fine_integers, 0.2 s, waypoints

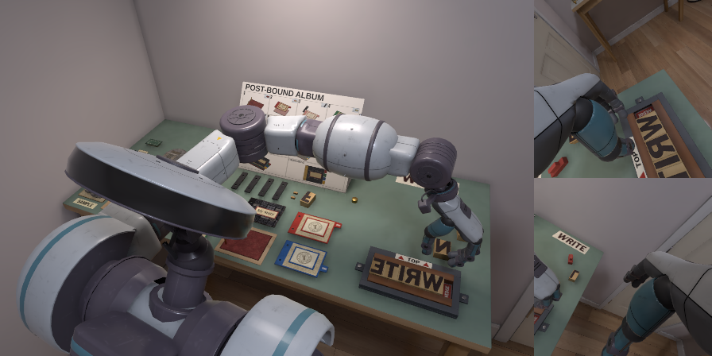R 604 -558 301, 0 0 -100, 100 0 0, 119, tips 21 -14 152, 30 130 154, 6 130 155. L 606 -356 90, -4 20 -98, -17 96 21, 40, tips 21 -30 153, 30 -90 155, 5 -90 154. Camera -74 -317 817, 65 42 -64, 50 -86 -6
60429,-55813,30071,22220,22208,2,11900,2130,-1357,15191,2993,12957,15361,575,13025,15452,60562,-35576,9049,2656,-30864,-3200,3991,2142,-2951,15317,2995,-8964,15455,548,-9002,15442

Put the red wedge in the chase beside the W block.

60476,-55800,30046,22218,22216,-12,11900,2125,-1353,15192,2996,12954,15362,572,13023,15453,70696,-34823,9075,4991,-30654,-2159,3248,2190,-3543,15215,2995,-8345,15415,548,-8529,15447
